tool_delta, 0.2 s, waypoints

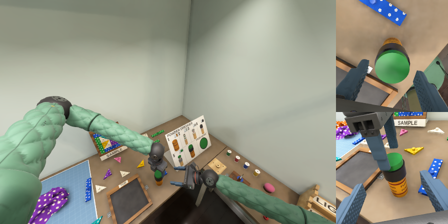R 38 698 358, -90 34 25, 27 0 96, 80. L -63 710 385, 0 100 0, 83 0 -56, 66. Base. Camera 1645, 0 55 84, 100 0 0

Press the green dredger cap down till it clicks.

R500500500 L501500498
